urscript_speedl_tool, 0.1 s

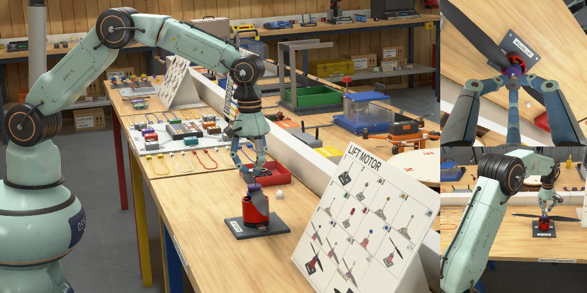R 52 503 1722, 0 100 0, -38 0 93, 22, tips 0 -19 146, 16 9 147, -17 10 146. Base. Camera 662, -2 25 97, 100 6 0

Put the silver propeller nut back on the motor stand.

speedl(in_tool([0.000, 0.001, 0.012, 0.00, 0.00, 0.00]), a=5)
rq_move(243)
set_thumb([0.000, 0.000, 0.000])
set_index([0.000, 0.000, 0.000])
set_middle([0.000, 0.000, 0.000])
set_base([0.000, 0.000, 0.00])
